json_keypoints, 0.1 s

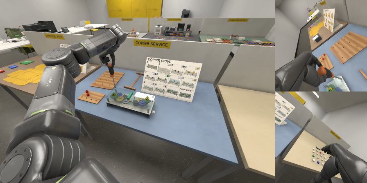R 406 -411 222, 42 2 -91, 91 5 42, 96, tips 15 -12 123, 21 106 124, 4 106 125, -13 107 122, -28 104 102. L 480 600 288, 0 0 -100, 30 -95 0, 12, tips 15 -26 124, 16 -61 125, 7 -45 62, -11 -43 56, -22 -42 51. Base. Head 37 38. Camera 80 52 592, 60 47 -64, 60 -80 -2
{"right": {"points": [355.4, -413.8, 331.1, 353.3, -414.0, 197.8, 458.4, -408.8, 246.6], "thumb": [15.0, -12.1, 123.1], "index": [21.1, 105.7, 124.2], "middle": [4.0, 106.3, 125.3], "ring": [-12.5, 106.7, 121.6], "little": [-28.2, 104.4, 102.2]}, "left": {"points": [479.5, 600.0, 408.5, 484.7, 584.7, 288.5, 475.2, 615.1, 288.5], "thumb": [15.1, -26.1, 124.1], "index": [15.6, -60.9, 124.9], "middle": [6.8, -44.9, 62.3], "ring": [-10.6, -43.0, 55.7], "little": [-22.4, -42.2, 50.8]}, "base": [0.0, 0.0, 0.000], "head": [0.645, 0.662]}

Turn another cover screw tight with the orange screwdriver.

{"right": {"points": [357.0, -414.8, 330.4, 354.6, -414.8, 197.1, 459.8, -409.6, 245.8], "thumb": [14.9, -12.0, 123.1], "ring": [-12.6, 106.7, 121.6]}, "left": {"points": [483.4, 599.5, 406.6, 483.0, 588.9, 286.7, 482.4, 608.9, 286.6], "thumb": [16.2, -35.9, 122.3], "index": [17.1, -51.4, 121.9], "middle": [6.8, -45.0, 62.3], "ring": [-10.8, -43.1, 55.4], "little": [-22.0, -42.2, 50.9]}, "base": [0.1, -0.1, 0.000]}
